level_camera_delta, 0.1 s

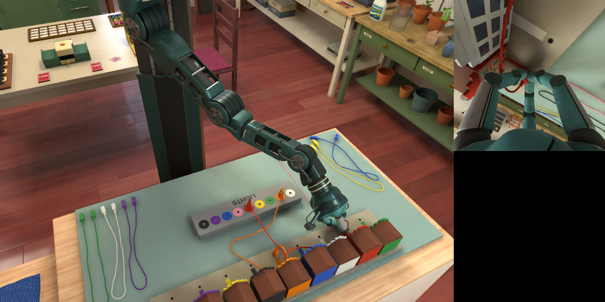R 327 813 532, 45 89 -6, -26 19 95, 3, tips 0 -14 152, 3 2 150, -10 6 151. Base. Camera 1708, 0 70 72, 100 0 0

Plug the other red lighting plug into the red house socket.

R501510501498500506503t500518490i482490486m522487484 B500500500
